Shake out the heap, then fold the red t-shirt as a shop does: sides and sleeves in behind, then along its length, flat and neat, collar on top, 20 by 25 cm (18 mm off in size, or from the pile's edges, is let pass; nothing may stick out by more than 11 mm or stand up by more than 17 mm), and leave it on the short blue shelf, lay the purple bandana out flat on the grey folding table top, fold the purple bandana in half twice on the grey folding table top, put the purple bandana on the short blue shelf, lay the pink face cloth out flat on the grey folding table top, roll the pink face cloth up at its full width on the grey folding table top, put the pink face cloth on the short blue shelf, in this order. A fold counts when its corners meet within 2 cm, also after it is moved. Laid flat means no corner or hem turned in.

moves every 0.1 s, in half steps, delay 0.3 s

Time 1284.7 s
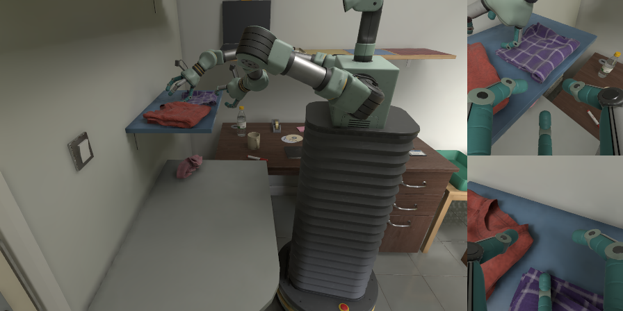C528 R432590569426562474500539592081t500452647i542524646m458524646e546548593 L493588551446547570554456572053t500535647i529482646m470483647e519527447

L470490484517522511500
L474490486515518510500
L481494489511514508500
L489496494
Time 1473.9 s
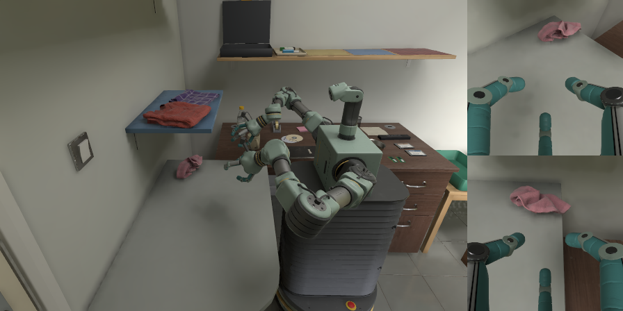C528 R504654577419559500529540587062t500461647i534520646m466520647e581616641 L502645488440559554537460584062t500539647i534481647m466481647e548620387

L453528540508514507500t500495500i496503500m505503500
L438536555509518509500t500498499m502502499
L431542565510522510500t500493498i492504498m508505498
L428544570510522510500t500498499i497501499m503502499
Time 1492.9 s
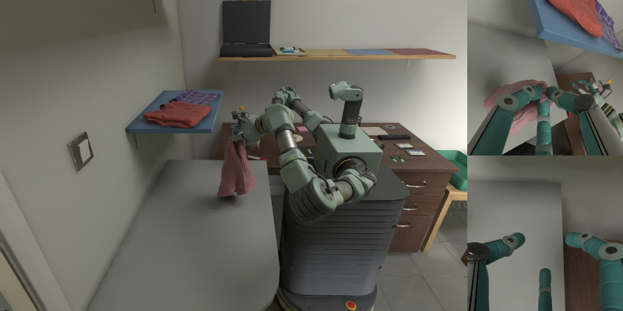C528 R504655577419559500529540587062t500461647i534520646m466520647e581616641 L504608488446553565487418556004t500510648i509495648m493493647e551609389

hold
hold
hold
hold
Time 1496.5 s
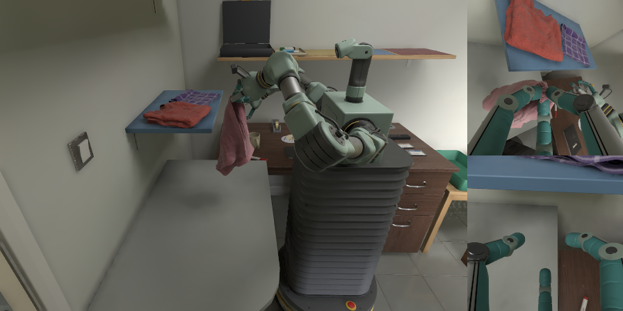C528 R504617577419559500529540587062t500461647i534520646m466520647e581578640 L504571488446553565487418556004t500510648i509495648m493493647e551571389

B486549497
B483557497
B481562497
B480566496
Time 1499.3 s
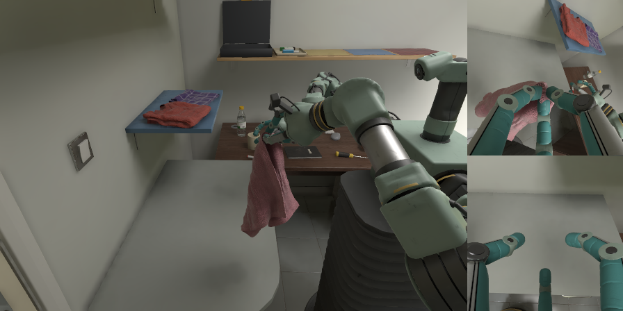C528 R527617495419559502532540586062t500461647i534520646m466520647e606578556 L524571406448553567489418557004t500510648i509495648m493493648e567571305

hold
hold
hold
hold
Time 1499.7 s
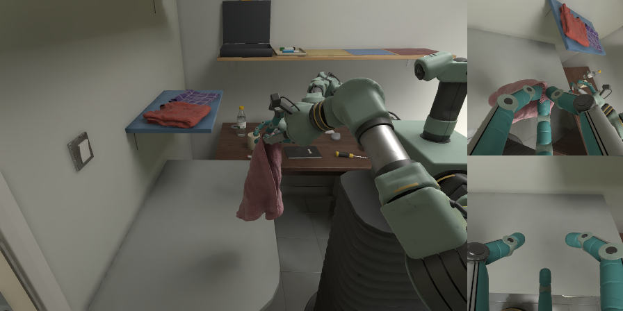C528 R527617495419559502532540586062t500461647i534520646m466520647e606578556 L524571406448553567489418557004t500510648i509495648m493493648e567571305

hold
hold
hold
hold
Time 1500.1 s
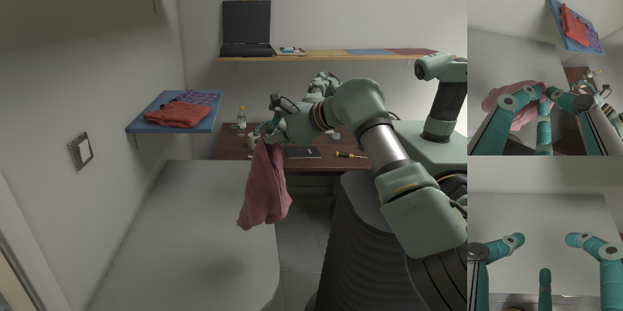C528 R527617495419559502532540586062t500461647i534520646m466520647e606578556 L524571406448553567489418557004t500510648i509495648m493493648e567571305

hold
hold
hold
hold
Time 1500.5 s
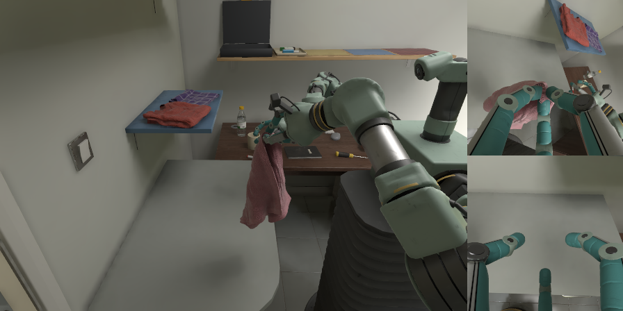C528 R527617495419559502532540586062t500461647i534520646m466520647e606578556 L524571406448553567489418557004t500510648i509495648m493493648e567571305

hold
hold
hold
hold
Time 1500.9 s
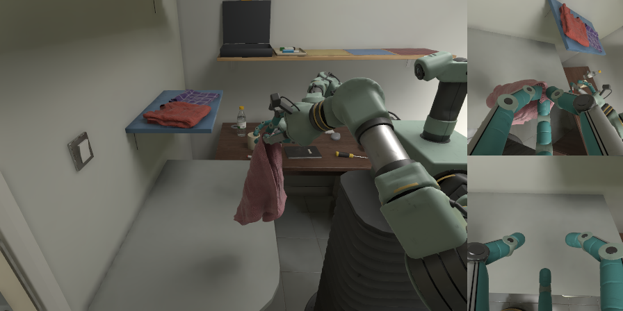C528 R527617495419559502532540586062t500461647i534520646m466520647e606578556 L524571406448553567489418557004t500510648i509495648m493493648e567571305

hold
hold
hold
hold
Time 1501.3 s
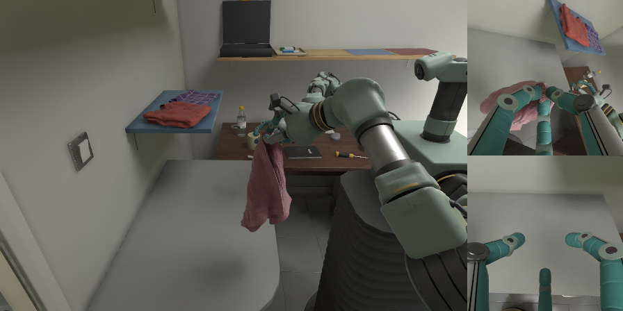C528 R527617495419559502532540586062t500461647i534520646m466520647e606578556 L524571406448553567489418557004t500510648i509495648m493493648e567571305

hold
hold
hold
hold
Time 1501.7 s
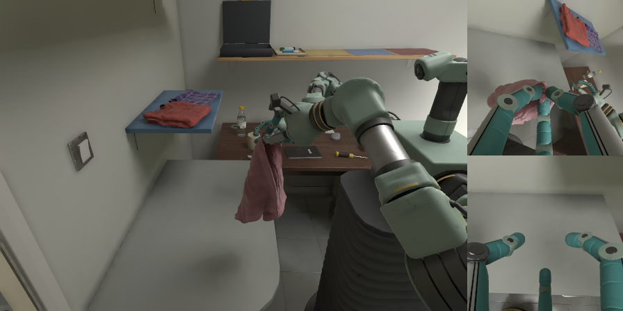C528 R527617495419559502532540586062t500461647i534520646m466520647e606578556 L524571406448553567489418557004t500510648i509495648m493493648e567571305

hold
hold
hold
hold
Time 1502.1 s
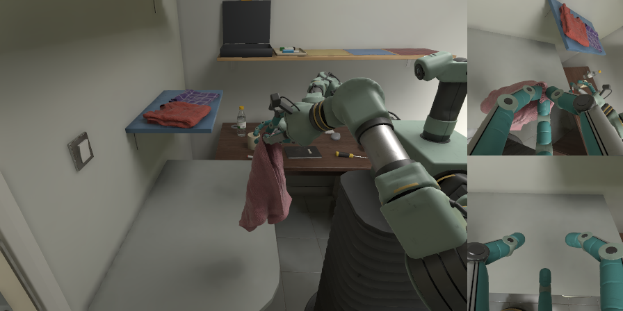C528 R527617495419559502532540586062t500461647i534520646m466520647e606578556 L524571406448553567489418557004t500510648i509495648m493493648e567571305

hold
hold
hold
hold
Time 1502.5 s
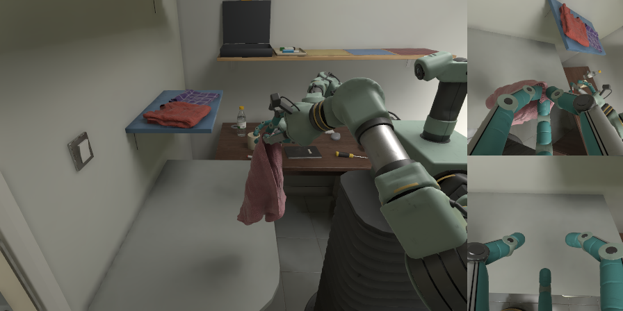C528 R527617495419559502532540586062t500461647i534520646m466520647e606578556 L524571406448553567489418557004t500510648i509495648m493493648e567571305

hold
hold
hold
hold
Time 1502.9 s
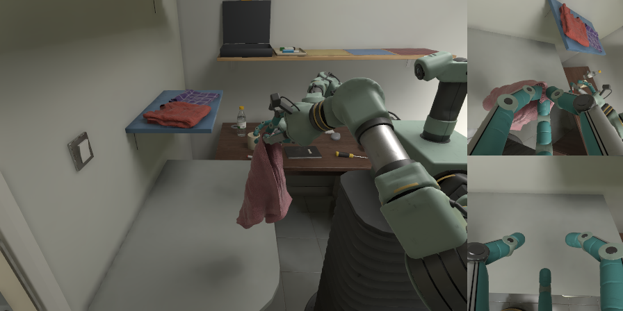C528 R527617495419559502532540586062t500461647i534520646m466520647e606578556 L524571406448553567489418557004t500510648i509495648m493493648e567571305

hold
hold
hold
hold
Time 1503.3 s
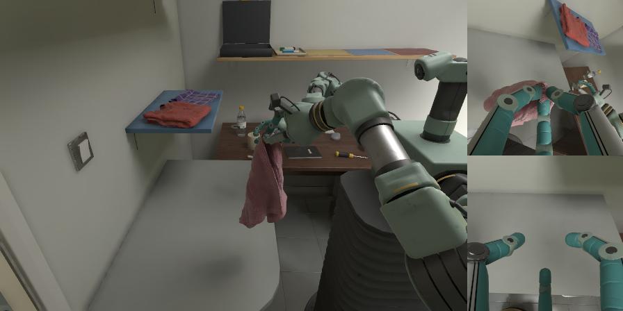C528 R527617495419559502532540586062t500461647i534520646m466520647e606578556 L524571406448553567489418557004t500510648i509495648m493493648e567571305

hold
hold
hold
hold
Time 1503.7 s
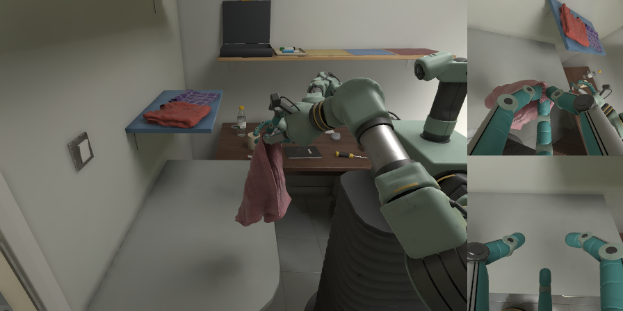C528 R527617495419559502532540586062t500461647i534520646m466520647e606578556 L524571406448553567489418557004t500510648i509495648m493493648e567571305

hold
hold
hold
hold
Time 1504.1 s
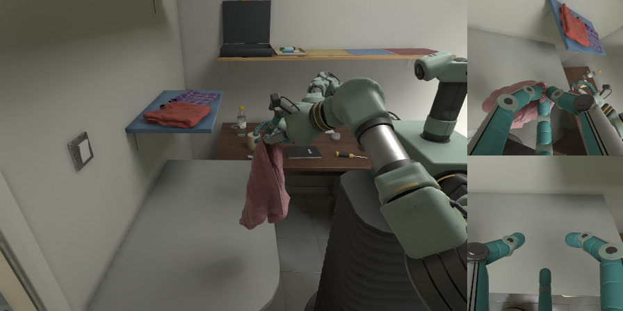C528 R527617495419559502532540586062t500461647i534520646m466520647e606578556 L524571406448553567489418557004t500510648i509495648m493493648e567571305

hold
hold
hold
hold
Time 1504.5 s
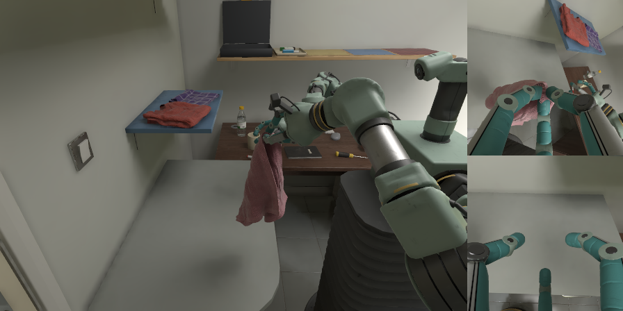C528 R527617495419559502532540586062t500461647i534520646m466520647e606578556 L524571406448553567489418557004t500510648i509495648m493493648e567571305

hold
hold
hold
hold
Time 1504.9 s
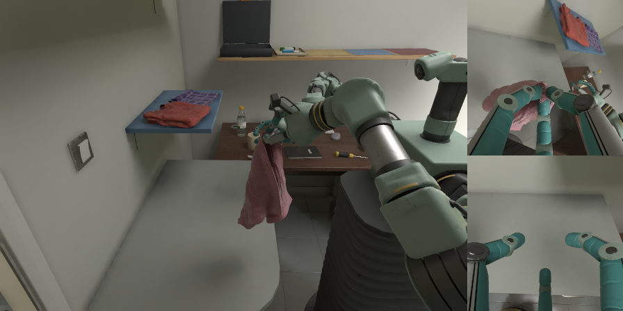C528 R527617495419559502532540586062t500461647i534520646m466520647e606578556 L524571406448553567489418557004t500510648i509495648m493493648e567571305

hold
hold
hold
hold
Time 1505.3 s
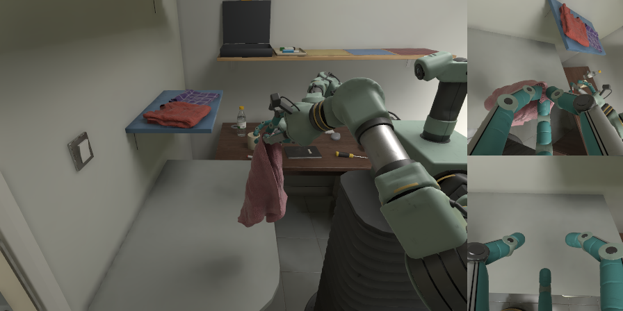C528 R527617495419559502532540586062t500461647i534520646m466520647e606578556 L524571406448553567489418557004t500510648i509495648m493493648e567571305

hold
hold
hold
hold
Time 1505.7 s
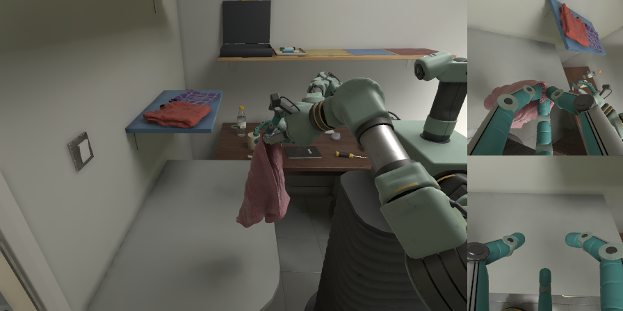C528 R527617495419559502532540586062t500461647i534520646m466520647e606578556 L524571406448553567489418557004t500510648i509495648m493493648e567571305

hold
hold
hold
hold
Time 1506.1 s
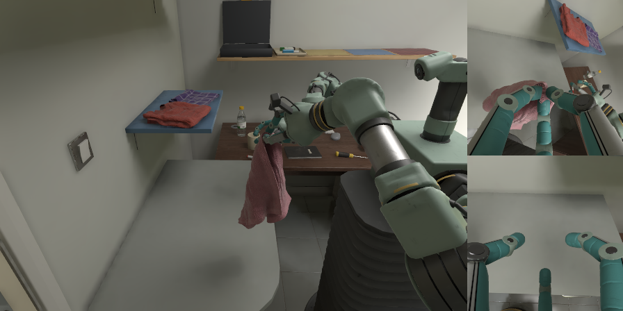C528 R527617495419559502532540586062t500461647i534520646m466520647e606578556 L524571406448553567489418557004t500510648i509495648m493493648e567571305

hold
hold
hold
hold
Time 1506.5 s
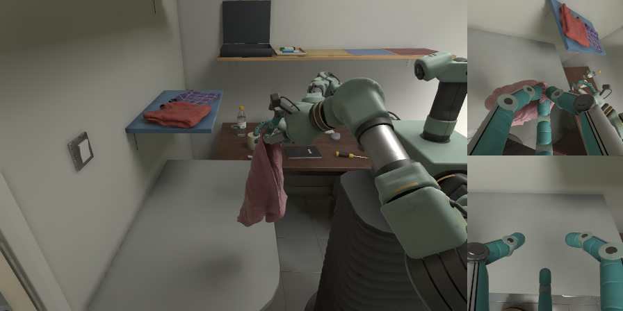C528 R527617495419559502532540586062t500461647i534520646m466520647e606578556 L524571406448553567489418557004t500510648i509495648m493493648e567571305

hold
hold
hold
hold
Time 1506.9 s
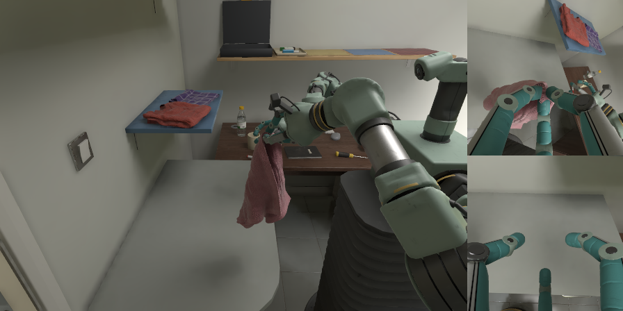C528 R527617495419559502532540586062t500461647i534520646m466520647e606578556 L524571406448553567489418557004t500510648i509495648m493493648e567571305

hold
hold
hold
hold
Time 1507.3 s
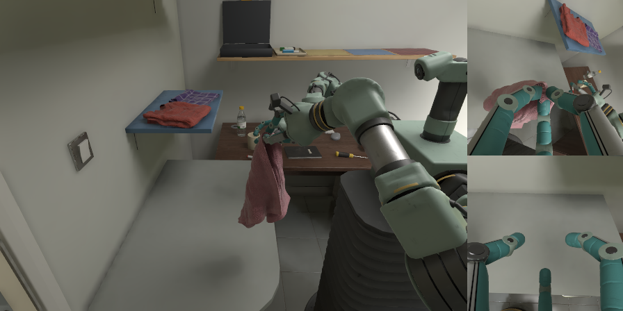C528 R527617495419559502532540586062t500461647i534520646m466520647e606578556 L524571406448553567489418557004t500510648i509495648m493493648e567571305

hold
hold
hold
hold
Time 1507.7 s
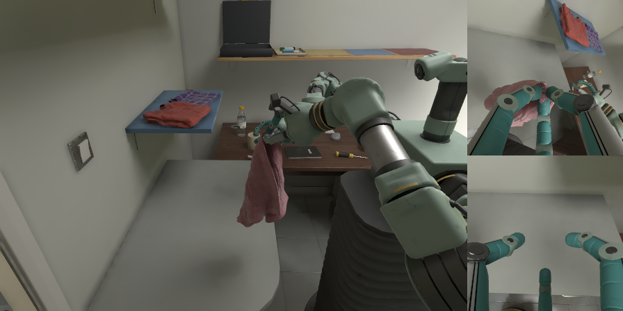C528 R527617495419559502532540586062t500461647i534520646m466520647e606578556 L524571406448553567489418557004t500510648i509495648m493493648e567571305

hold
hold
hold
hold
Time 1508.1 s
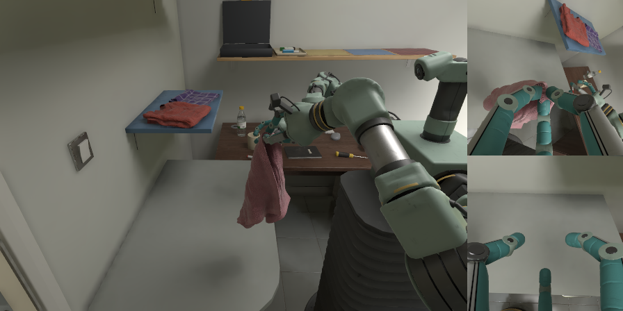C528 R527617495419559502532540586062t500461647i534520646m466520647e606578556 L524571406448553567489418557004t500510648i509495648m493493648e567571305

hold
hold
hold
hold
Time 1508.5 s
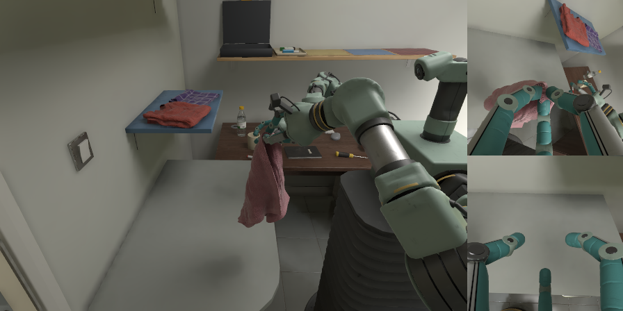C528 R527617495419559502532540586062t500461647i534520646m466520647e606578556 L524571406448553567489418557004t500510648i509495648m493493648e567571305

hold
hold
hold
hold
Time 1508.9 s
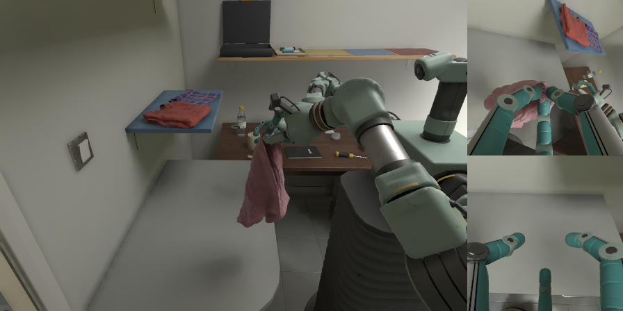C528 R527617495419559502532540586062t500461647i534520646m466520647e606578556 L524571406448553567489418557004t500510648i509495648m493493648e567571305

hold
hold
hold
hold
